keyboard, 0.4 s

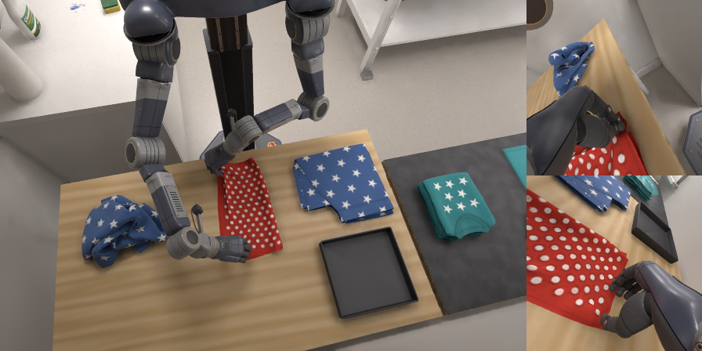R -84 1013 184, 0 100 0, 100 0 9, 39, tips 15 20 124, 21 74 126, 4 73 126, -13 74 122, -27 76 110. L -149 1011 483, 0 100 1, 95 0 30, 0, tips 13 -49 121, 21 -45 124, 5 -53 127, -13 -47 121, -28 -49 110. Base. Camera 1852, 1 92 40, 100 -1 0

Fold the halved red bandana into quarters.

R> f3 L> thumb 0 -1 0
